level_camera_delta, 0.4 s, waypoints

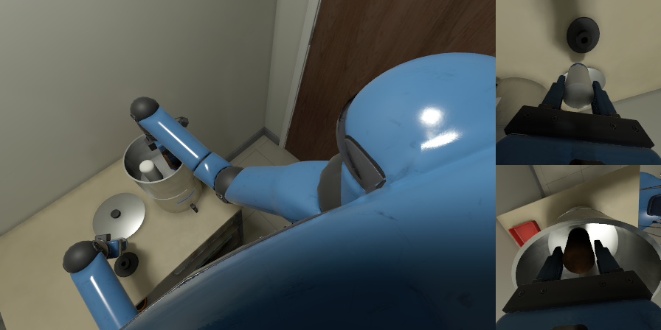R -282 687 439, 0 100 0, 61 0 -79, 58. L -450 795 137, -22 94 26, -96 -18 -20, 49. Base. Head -37 60. Camera 948, 0 87 50, 100 0 0

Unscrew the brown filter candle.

R500500500500602500500 L500499500500500500489 B500500500
